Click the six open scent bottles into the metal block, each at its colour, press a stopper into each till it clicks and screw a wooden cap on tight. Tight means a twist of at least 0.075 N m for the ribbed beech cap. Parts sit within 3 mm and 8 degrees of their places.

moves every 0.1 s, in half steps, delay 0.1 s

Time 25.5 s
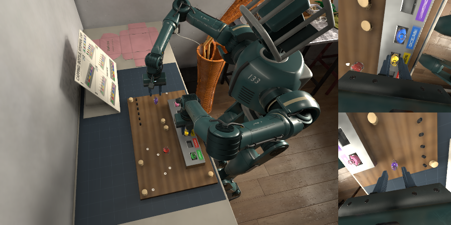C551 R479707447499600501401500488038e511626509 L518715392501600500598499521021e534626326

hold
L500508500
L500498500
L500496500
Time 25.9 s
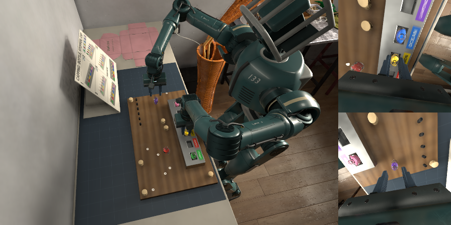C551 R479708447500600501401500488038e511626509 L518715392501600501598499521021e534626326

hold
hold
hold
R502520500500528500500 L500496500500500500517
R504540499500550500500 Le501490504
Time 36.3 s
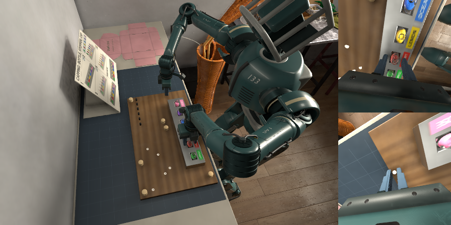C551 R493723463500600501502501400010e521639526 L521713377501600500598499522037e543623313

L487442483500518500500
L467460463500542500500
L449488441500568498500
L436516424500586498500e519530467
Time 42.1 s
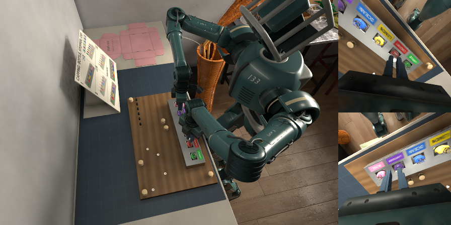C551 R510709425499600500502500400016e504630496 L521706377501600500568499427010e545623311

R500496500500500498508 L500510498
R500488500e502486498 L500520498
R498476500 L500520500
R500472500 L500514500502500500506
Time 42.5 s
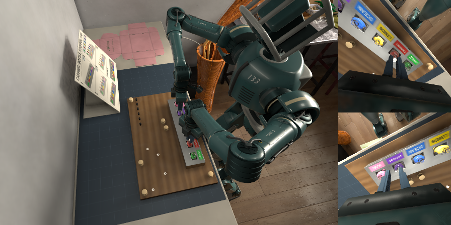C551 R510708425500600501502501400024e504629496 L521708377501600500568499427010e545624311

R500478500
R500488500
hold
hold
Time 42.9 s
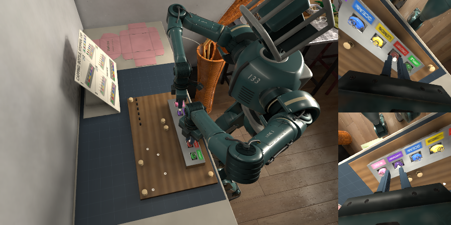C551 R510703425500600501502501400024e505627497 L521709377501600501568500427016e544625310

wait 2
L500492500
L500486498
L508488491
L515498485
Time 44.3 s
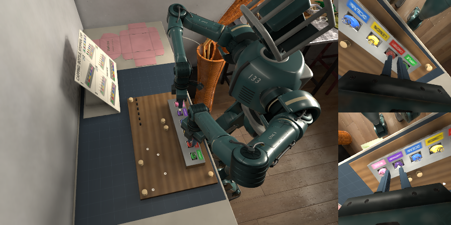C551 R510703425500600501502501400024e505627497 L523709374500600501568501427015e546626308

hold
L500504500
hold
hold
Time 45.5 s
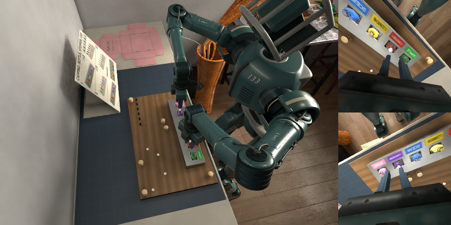C551 R510703425500600501502501400024e505627497 L519706369500600501565500424024e550624305

R459510443500498500500 L429512418498522500500
R442514421500496502500 L427516418498524500500
R433516409500494502500 L427516418500524500500e504516493
R430518402500494500500 L427516416500522500500
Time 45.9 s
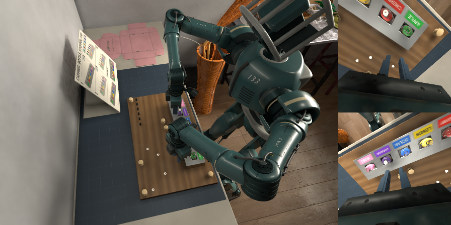C551 R502705414500600501503501400024e501629486 L504708353501600500552500415024e553629301

R428518400500494500500 L427516418500522502500
R426518399500494502500 L430516421500522502500
R426516401500494502500 L439514430500520500500
R428516402500494502500 L448510443498518500500
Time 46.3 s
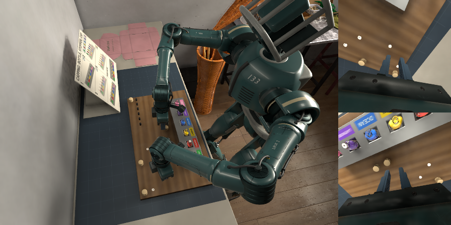C551 R487709394500600502507502400024e499635465 L489711336501600501538501408024e552633300

R436516412 L467508463498512502500
R447512428498496502500 L481504482
R466506454
R482504478
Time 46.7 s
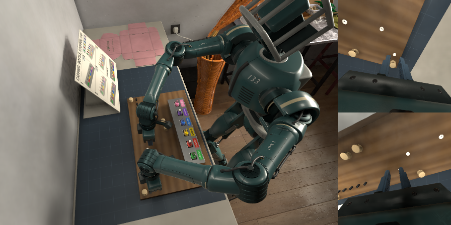C551 R474712376500600502511502401024e503643443 L482713327501600500530500405024e549636302

R491502492
hold
hold
hold
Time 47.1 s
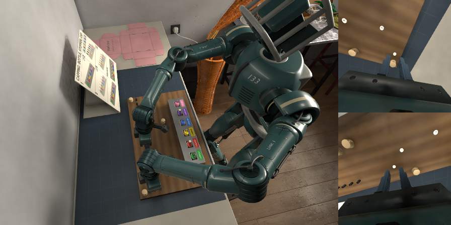C551 R472712373499600501511501401024e505644439 L482713327500600500530500405024e549636302

hold
R498520502 L498520498
R497540504 L498540498
R498548502 L498548500
R498538500 L498538500
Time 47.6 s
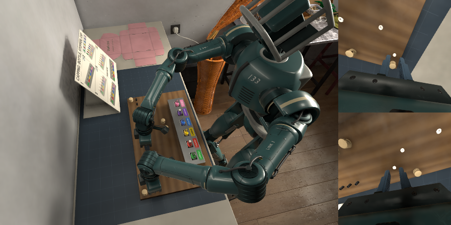C551 R472716374499600501511501401024e505647439 L481717327500600500530500405024e549638303

R502526500 L500526500
R502516500500500500483 L502516500500502500484
R500508500 L500508500
R498504500 L500504500
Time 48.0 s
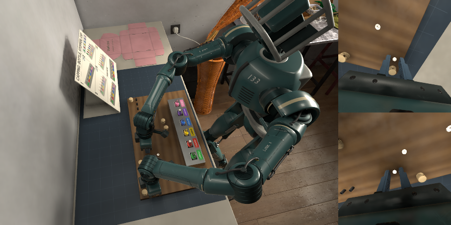C551 R472722374499600501511501401023e506650438 L481723327500600500530500404024e548641303

hold
hold
hold
hold
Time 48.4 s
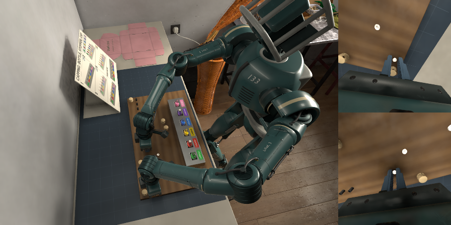C551 R472723374499600501511501401009e506651438 L481723327500600500529500404012e548641303

hold
R502498500 L500498500
R503490505 L502488500500500500497
R507482516 L507476506e502480498
R521472539 L523464519
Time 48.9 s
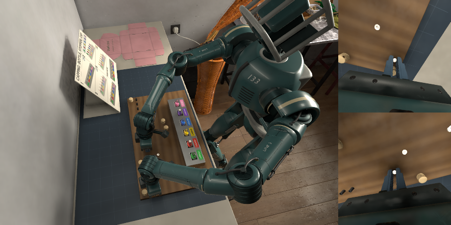C551 R472722374499600501512501401009e505650439 L481723327500600500529500404009e548641303

R536468564 L543458537
R547470589e472446609 L567460554
R557474603 L584468568
R561476610 L593474574
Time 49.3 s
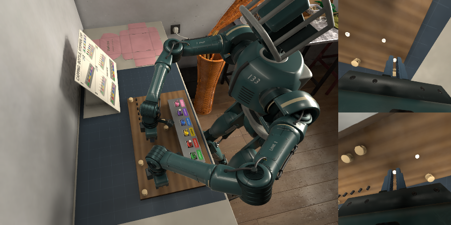C551 R478716386499600500511501401009e500642455 L490715334500600500529500404009e552634300

R561478610 L595476576
R561478610 L595476576e518476493
R559478610502500498500 L591476575e511472498
R559478610 L582480568
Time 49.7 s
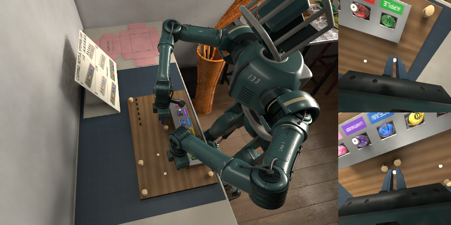C551 R491711408499600500511500401009e500633479 L509709349500600500529500404009e558630297

R560478608 L568486557
R554482597 L544494535
R543486580e536488575 L521496518
R527492550 L507498507
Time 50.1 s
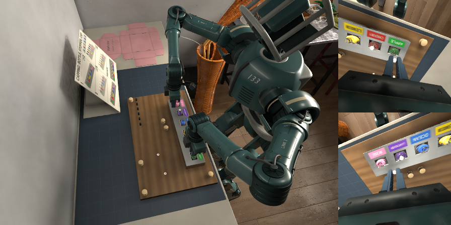C551 R502707427499600500511500401009e506630501 L523706360500600500529500404009e558626298

R513496525 L502500502
R506500511
R501500504
hold
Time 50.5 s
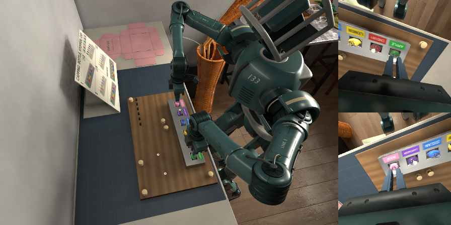C551 R507705437499600501511501401009e510629508 L524706361501600500529500404009e557626298

hold
hold
R500510500 L500510500
R500518500 L500518500
R500520500 L500520500
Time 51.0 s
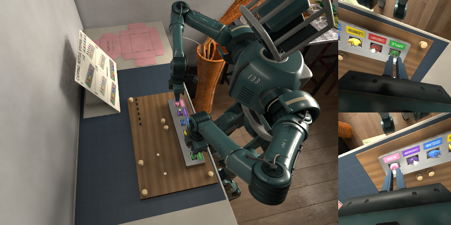C551 R507706437499600501511501401009e510629508 L524706361501600500529500404009e557627298

R500514500500500500506 L500514500502500500507
R500508500 L502508500
L500504500500500500500
hold
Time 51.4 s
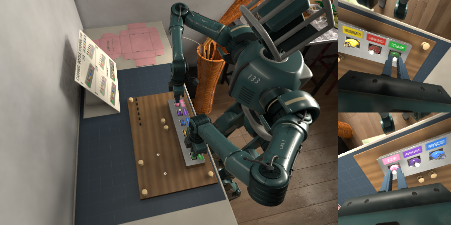C551 R507709437500600501511501401015e509630508 L525709361500600501529501404016e557628298

R500498502 L500498500
R500492500 L500492500
R500484502 L500486498
R499488514 L504488489
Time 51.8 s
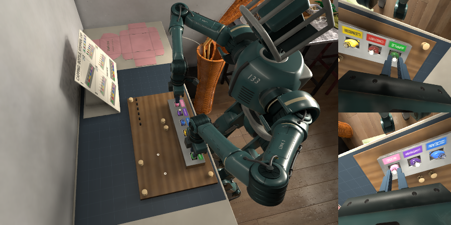C551 R507709437500600501511501401015e509630508 L525709361501600501529500404016e557628298

R497498524 L508498479
R498512518 L506512481
R499520506 L502520492
R500522500 L500522498e493506505
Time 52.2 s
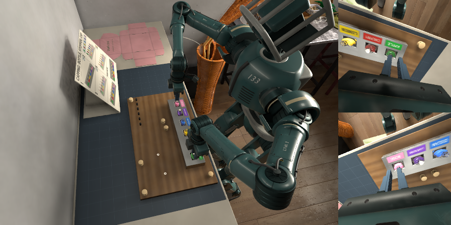C551 R506708440500600501511501401015e511631512 L526708358500600501529500404016e560628296

R500524500 L500524500e491504506
R500524500 L500526500
L500522500
R498512500 L500514500
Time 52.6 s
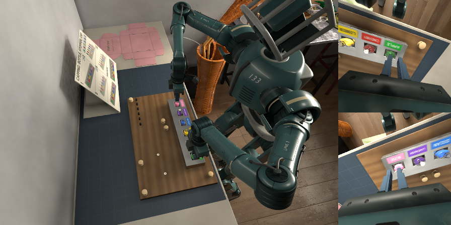C551 R507709440499600500511500401015e511631512 L526709358499600501529501404015e560628296

R500504500 L500506500
R500504500 L500504500
R500504500
hold
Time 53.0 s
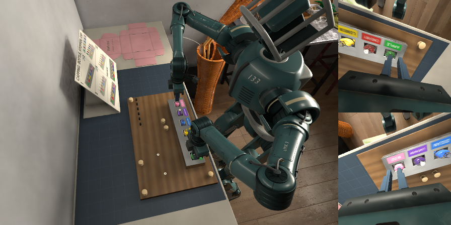C551 R506709440500600501511501401015e511631512 L526709358500600501529501404016e560628296

hold
hold
R498494498500500500509 L498496498500500500508
R496484489 L500488492
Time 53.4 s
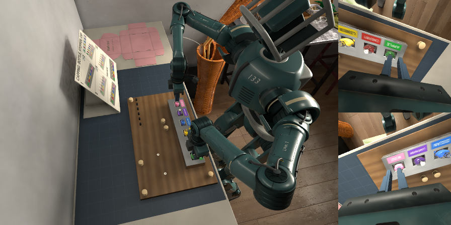C551 R506709440499600501511501401015e511631512 L526709358500600501529501404016e560628296

R489478465 L505480476
R483478442e473478440 L511476457
R476490416 L515482436
R469502400 L517490424
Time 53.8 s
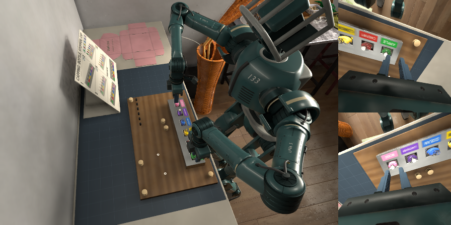C551 R504705434500600501511501401024e508629505 L526705354500600501529501404024e566628293

R467512391 L517494426
R467514389 L515496438e562514478
R467514389 L508498459e537504489
R467514391 L504500480
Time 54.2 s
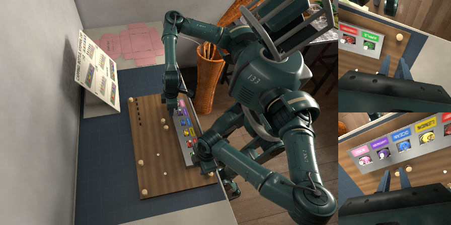C551 R498706412500600501511501401024e501630484 L530704339500600501529501404024e581631286

R467514391 L502500492
R467514391 L500500498
R467516391
R466514393
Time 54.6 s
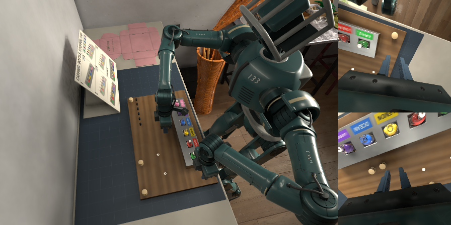C551 R491709389500600501511501401024e500635461 L530703336500600501529501404024e584631285

R470512404
R475510422
R484508450
R489504475
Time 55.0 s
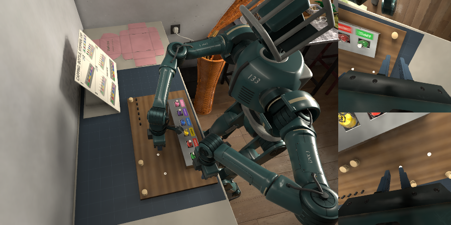C551 R486712371500600501511501401024e505641440 L530703336500600501529501404024e583631285

hold
R496500499
hold
hold
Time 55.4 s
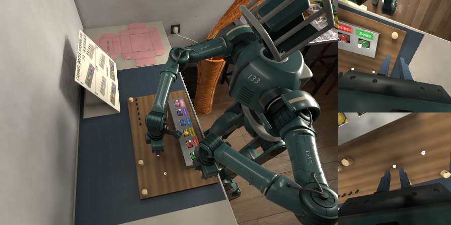C551 R484712366499600501511501401024e507643436 L530703336500600501529501404024e583631285

R500500500
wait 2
R500520500
R500540502
R500546500
R500538500
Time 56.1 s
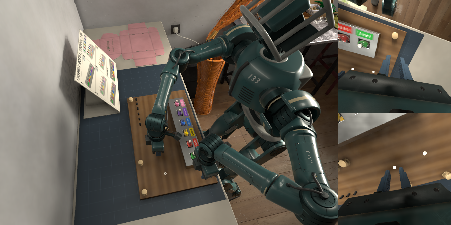C551 R484715366499600501511501401024e507645436 L530703336500600501529501404024e583631285

R502526500
R500518500500500500483
hold
R500504500
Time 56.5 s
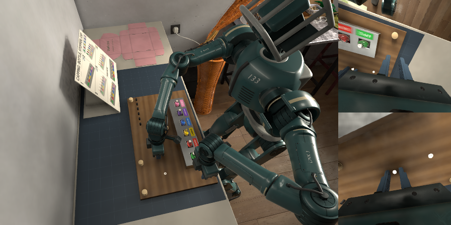C551 R484722366499600501512501401024e507648435 L530703336500600501529501404024e583631285

hold
R500502502
hold
R500502500500500500497
hold
R500500502
R503494505
